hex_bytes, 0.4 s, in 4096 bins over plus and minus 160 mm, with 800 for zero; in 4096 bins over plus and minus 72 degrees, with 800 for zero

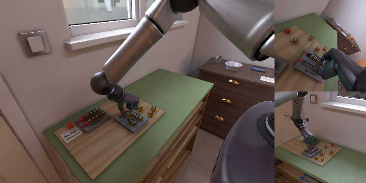R -52 421 502, 0 100 2, 68 -1 73, 8, tips 15 30 124, 16 62 125, 6 45 63, -10 43 56, -22 42 51. Base. Camera 1361, -1 52 85, 100 2 0

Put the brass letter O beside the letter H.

7FF80782F800800800FFF800800800800800800800800800800800800800800800800800800
